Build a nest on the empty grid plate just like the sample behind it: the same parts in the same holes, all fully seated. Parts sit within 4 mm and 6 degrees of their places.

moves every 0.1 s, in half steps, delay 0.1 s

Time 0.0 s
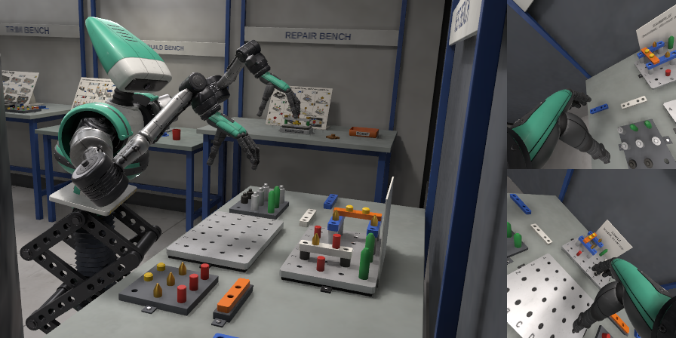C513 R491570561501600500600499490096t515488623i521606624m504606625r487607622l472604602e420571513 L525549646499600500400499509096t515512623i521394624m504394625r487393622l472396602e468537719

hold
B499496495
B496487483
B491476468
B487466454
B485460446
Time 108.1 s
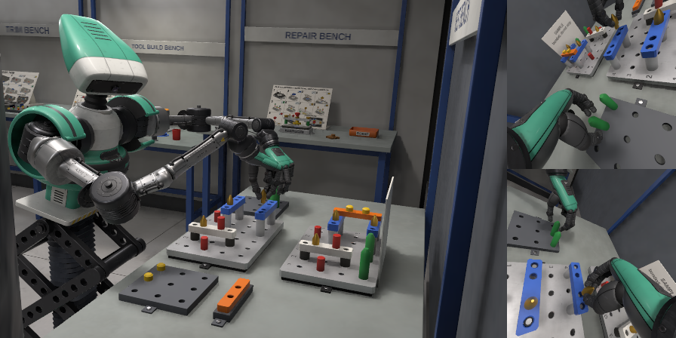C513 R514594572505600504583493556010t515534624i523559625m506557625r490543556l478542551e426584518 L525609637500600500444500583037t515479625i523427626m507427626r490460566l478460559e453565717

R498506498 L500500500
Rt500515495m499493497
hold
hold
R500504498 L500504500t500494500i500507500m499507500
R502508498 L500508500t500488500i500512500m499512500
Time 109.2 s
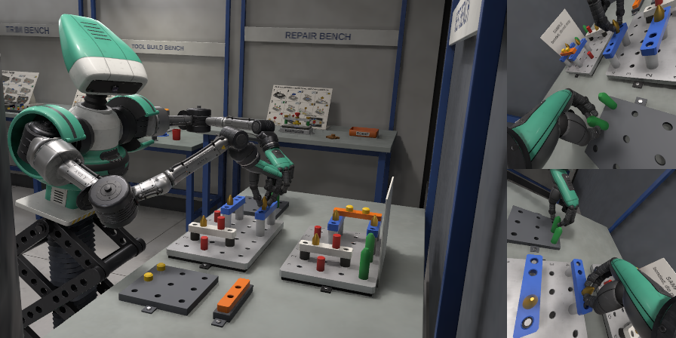C513 R514599571505600504583494556009t514534624i523559625m506558625r490543556l478542551e425586518 L526611637500600500444500583016t515469624i524438625m506437625r490460566l479460559e453566717

R500510500 Li499508498m500509497r500500497
R498506500 Lr500500497l500500498
Ll500500498
Lr500500497l500500498
hold
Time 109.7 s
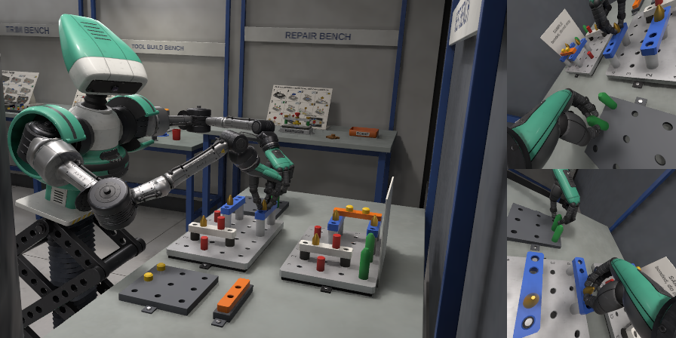C513 R514601571506600504583493556009t514534624i523559625m506558625r490543556l478542551e425587518 L526611637500600500444500583014t516467624i524439625m507438625r490460561l479460555e453566717

Lr500499497l500499498
Rt500508498i500496499m500496499 L500494500
R500500500t500499500i500499500m500499500 L500484500
R500498500i500501500m500501500 L500468498r500499498l500499498
Rt500498500i499502500m500502500 L500452498
R500496500i500503500m500502500 L499430492
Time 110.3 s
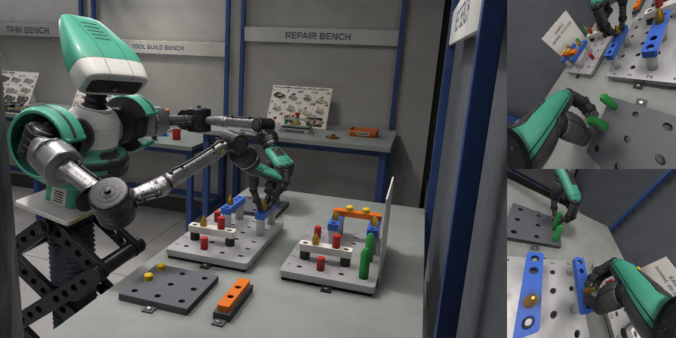C513 R514601571505600504583494556012t514532624i524560626m506558626r490543556l478542551e425587518 L526608637500600500444500583014t516468624i524439625m507438625r490459557l478459552e454565717

Rt500498500i500503500m500503500 L493410481r499498499
R498492500t500492500i500508500m500510500r500500503l500499502 L489400461e524470476
R498490500t501487500i500513500m500515499r500499504l501498505 L483408438
R500482498t501488500i500513500m500514499r500498507l500499504 L479424416
R500470498m501508500e506480496 L474442400
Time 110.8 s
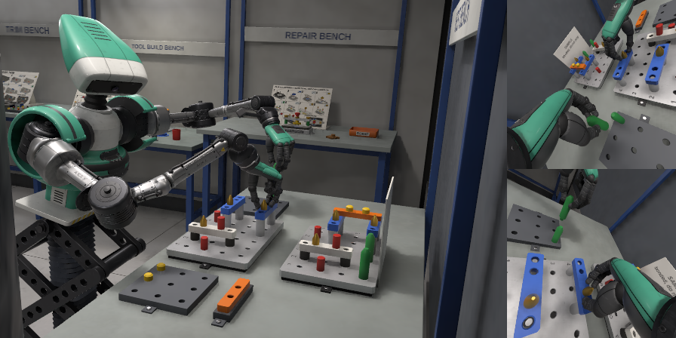C513 R514599571505600504583494556035t515522624i523571626m506572625r490542559l478540554e425586518 L524585628501600500444500583014t516468624i524439625m507438625r490457556l478458551e460559709

R497472484500504500500r500501503l500500502 L473458391
R491486459500512500500r500500502 L471470387
R485502431500522502500r500500502 L471480385
R480508404500530502500l501500502 L471486383e534480420
R477510388500534504500r500500501 L471494383e528480420
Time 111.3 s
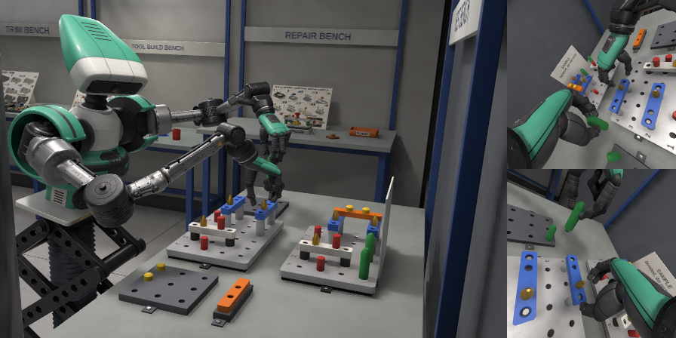C513 R513596564505600503587494550045t515517624i523577626m507577626r490541564l478540557e423584514 L518577603500600500444500583014t516468624i524439625m507438625r490457556l478458551e469556695

R475512382500536504500r500499501 L471500387e525482416
R475512384500536504500l500500501 L471508389e521492413
R475512384500534502500l500499501 L472516393e515494417
R477510384498534502500 L476526400e510500421
R477510384498536504500 L477538408e506506428
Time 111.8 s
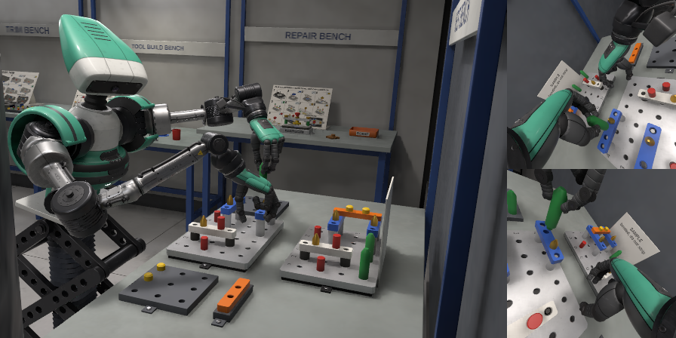C513 R507599535504600502598496521045t515517624i523577626m507577626r490540566l478539559e410585502 L511578575500600501444500583014t516468624i524439625m507438625r490457556l478458551e475552674

R475512384500536504500 L480554422e505518436
R477510382500536504500 L483566436e502522452
R477516386500534504500 L489576457e503530468
R477518390498534502500 L494576475e501530486
R478526396498532502500 L497570490
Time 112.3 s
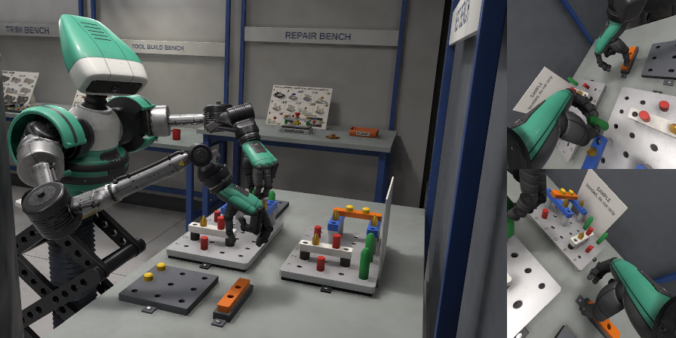C513 R502602506501600501600499491045t515517624i523577626m507577626r490540566l478539559e399584495 L507592556500600501444500583014t516468624i524439625m507438625r490457556l478458551e476556659

R480534402498530502500 L498548496
R484548421500524502500 L498530500
R486560443500518502500
R492558469500510502500
R495546488
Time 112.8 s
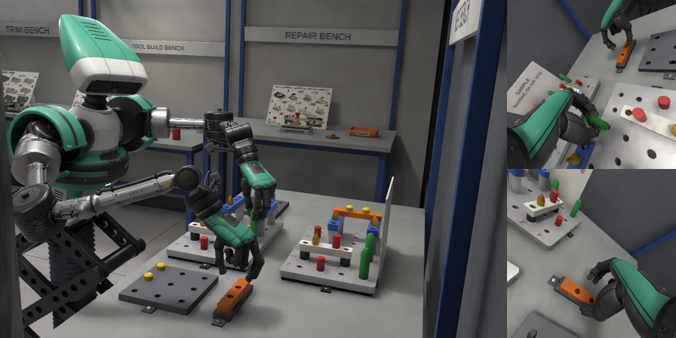C513 R497612484500600501595500468045t515517624i523577626m507577626r490540566l478539559e392585492 L506603555500600500444500583014t516468624i524439625m507438625r490457556l478458551e477561659

R500526498
R500514502
L500500500
hold
hold
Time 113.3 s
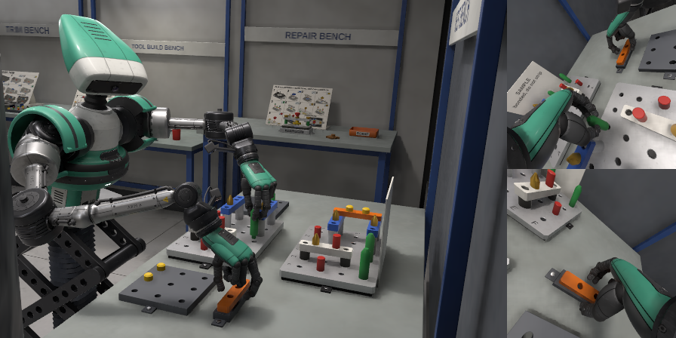C513 R497619482499600501594501467045t515517624i523577626m507577626r490540566l478539559e391587493 L506603555501600500444500583014t516468624i524439625m507438625r490457556l478458551e477561659

hold
Lt502486495i498507497
hold
hold
hold
hold
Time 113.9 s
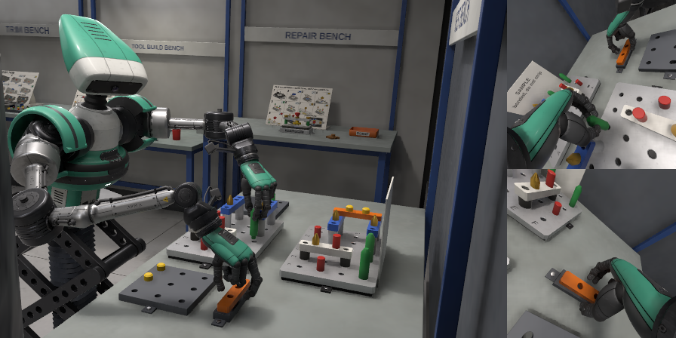C513 R497619482499600500594501467045t515517624i523577626m507577626r490540566l478539559e391587493 L507603555501600500444500583014t516468624i524439625m507438625r490457556l478458551e477561659

R498502500t500506500i500494500m500494500 L500502500
R498506500t500511500i500488500m500488500 L502504500
R498508500t500511500i500487500m500487500 L502510500
Rt500510500i500494499m500494499 L500512500
Rt500503500i500496499m500496499 L498516500
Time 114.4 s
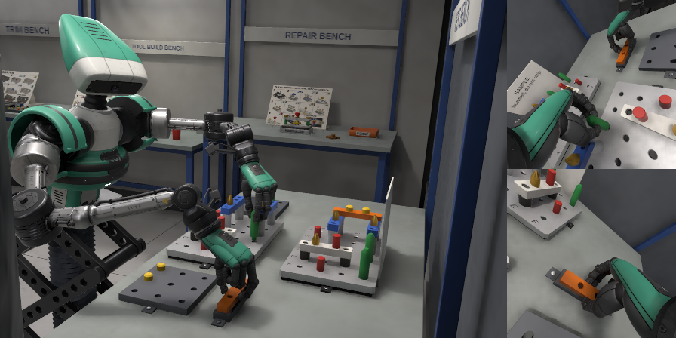C513 R497620482500600500594501467024t515527624i524566626m507566626r490540566l478539559e391587493 L507605555501600500444500583014t516468624i524439625m507438625r490457556l478458551e477561659

L498514500
Rt501508498i499493499m499493498r500501498l501501498 L500514502
Rt501515496i499491498m499491497r500500497 L500510502
Rt501516495i499491498l501501497 L500506500
Rt502517495i499490498m500490497r500500497
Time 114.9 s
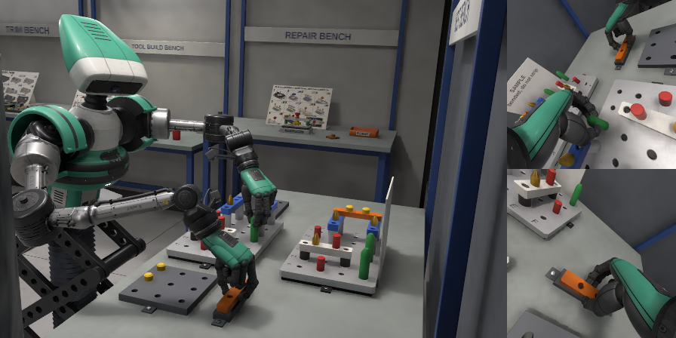C513 R497620482499600500594501467021t515528624i524564625m506564625r490540564l479540558e391587493 L507608555500600500444500583014t516468624i524439625m507439625r490457556l478458551e477563659

Ri499490497r500500497l500500498
Rt501516495r500500497l500500498
Rt501515495r500500497l500500498 Lt500485495
Rt501513496i499491498m499491497l500501498
Ri499492498m499492497r500501497l500501498
Rl500501498
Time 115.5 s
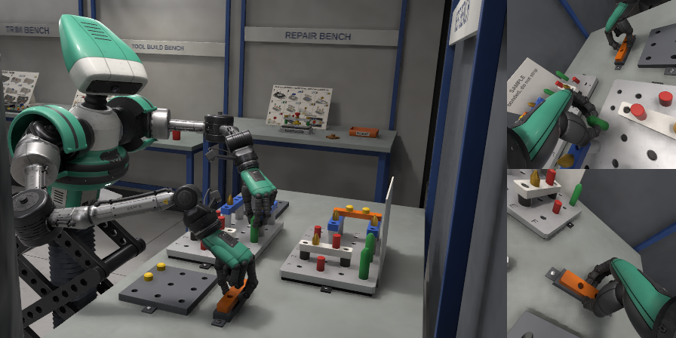C513 R497620482500600500594500467021t515528624i524564626m507564626r490540559l478540554e391587493 L507608555500600500444500583014t516468624i524439625m507438625r490457556l478458551e477563659

Rr500501498l500501498 L498498502
Rt501513497r500501499
Rr500501499
Rr500501499 L498498500
Rr500501499
hold
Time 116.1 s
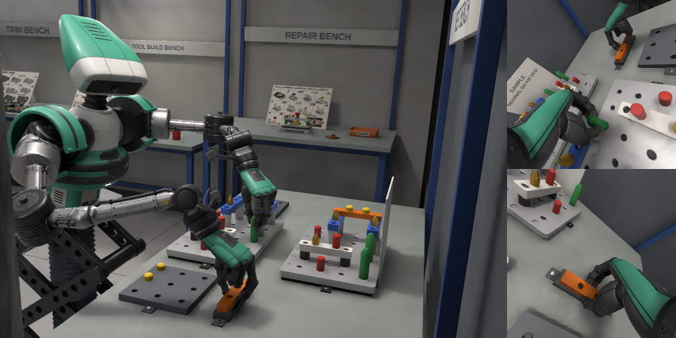C513 R497620482500600500594500467021t515528624i524564626m506564626r490542556l478542551e391587493 L507608555500600500444500583014t516468624i524439625m507438625r490457556l478458551e477563659

Rt501512497m500493497r500501499
R498494500i498493498 Lt500493498i499503499m500504498
R498484500t501511497 L498496500t501500500i500501500m500501500
R498468502t501512497 Lt500501500i500499500m500499500
R498452502i499492498 L498494502t500501500i500498500m500498500
R501440516500494500500 L500494502t500501500i500498500m500497500
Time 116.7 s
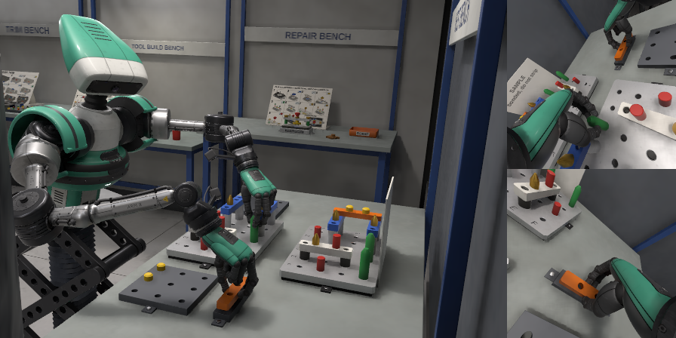C513 R497616482499600500594501467021t515527624i523564626m506564626r490543556l478542551e391586492 L507608555500600500444500583017t516470624i524438625m507437626r490457556l478458551e477563659

R505436541500484500500 Lt500502500i500497500m500497500
R509440569500472500500e516482499 L500494500t499508500i500492500m500492500r500502504l500501503
R509452585500464500500 L500490500r500501503
R509466591500460500500 L498478500i500494500r500502507l501502506
R509474595500460500500 L498464502r500500504l500501504
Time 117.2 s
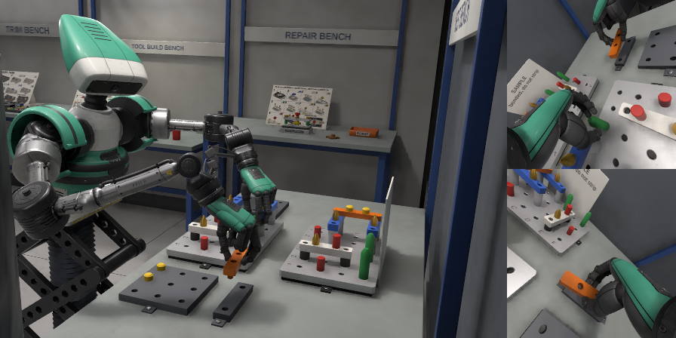C513 R498604494500600500598500483021t515527624i523563626m506564625r490543556l478542551e394583492 L507607555501600500444500583031t515476624i524430625m507430625r490458558l478459553e477563659

R509478595500460500500 L501450514r500500504l500500503
R509478595502460500500 L509440539r500500502l500500502e499470534
R509480593502460500500 L515444565r500500502
R511480595500460500500 L519458590
R511482595500460500500 L520480602r500500501l501500501
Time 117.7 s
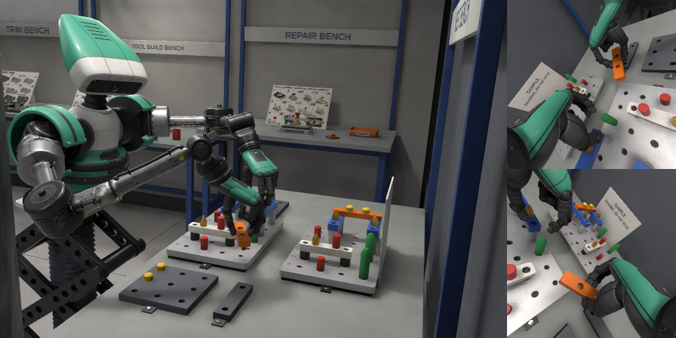C513 R500598519500600500598500521021t515527624i523563626m506564625r490543556l478542551e403583497 L508594564501600500444501583035t515478624i524428625m507428625r490459564l478461558e476557669

R511480595502460500500 L524490608r500501501l501500501
R509480593502460500500 L524498608e481504593
R509480593500460500500 L524502608r500501501e475504590
R509480593500460500500 L524506608e471506584
R509478595502460500500 L524508606
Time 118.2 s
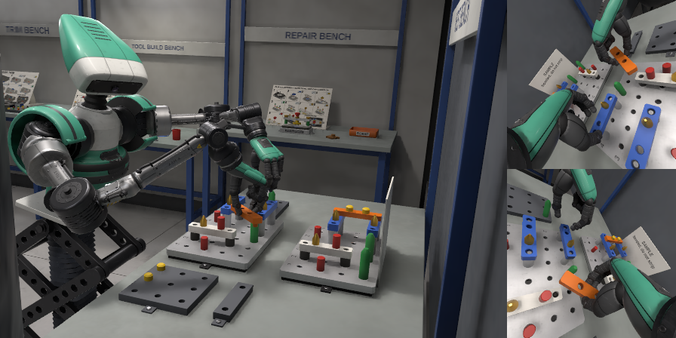C513 R502594541499600499587501550021t515527624i523563626m506564625r490543556l478542551e412583503 L513592588501600500444501583035t515478624i524428625m507428625r490460565l479461559e473559687

R509480593502460500500 L522510604
R511480593500460498500 L520514600
R509482593500460500500 L519524594
R509482593500460500500 L517534586
R509486593502460500500e546478554 L515544567
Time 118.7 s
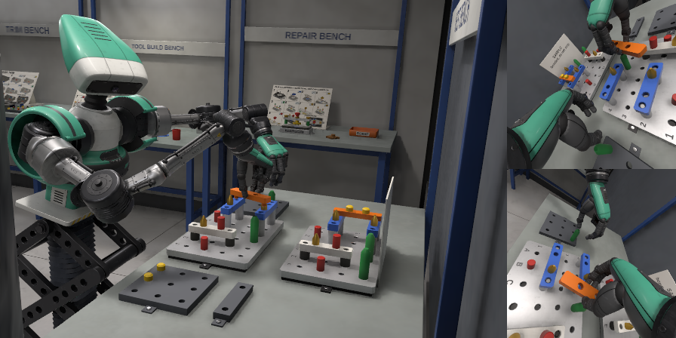C513 R505589564500600499564501577021t515527624i523563626m506564625r490543556l478542551e425580514 L518596613501600500444501583035t515478624i524428625m507428625r490460566l479461559e463562706

R509494593502460500500e542478557 L510556545
R509508583500464498500t500512497i499493498m500494498 L506554523
R507526565500472498500 L501542510
R503538540500484500500 L500526502
R501538518502494500500
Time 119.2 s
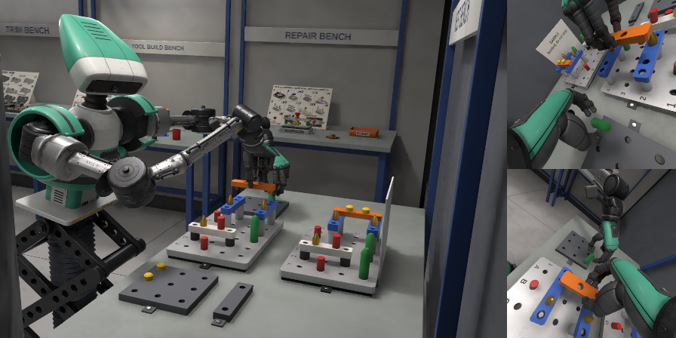C513 R507590586500600499537501593021t515527624i523563626m507564626r490543556l478542551e434577528 L521608624500600500444500583035t515478624i524428625m507428625r490460566l479461559e458565712

R500526504
hold
L498498500
hold
hold
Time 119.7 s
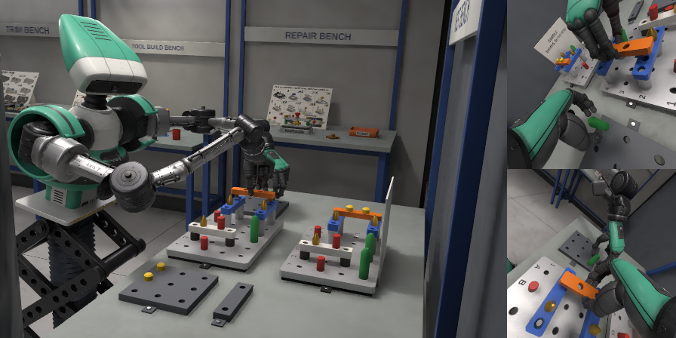C513 R507595588500600500534500594021t515527624i523563626m507564626r490543556l478542551e434580529 L521609624500600500444500583035t515478624i524428625m507428625r490460566l479461559e458566712

R500502500
R500508502500502500500
R500512502
R498514502498502500500
R498514500
R498514500
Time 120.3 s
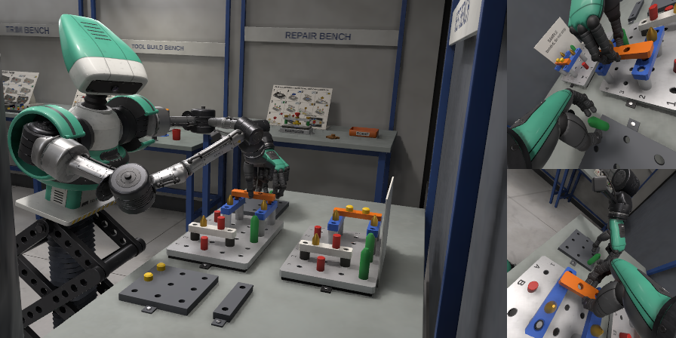C513 R507598588500600499535501594021t515527624i523563626m507564626r490543556l478542551e433581529 L521609624500600500444500583035t515478624i524428625m507428625r490460566l479461559e458566712

R500512500t502512497m499494498
R500510500
R500506500
hold
hold
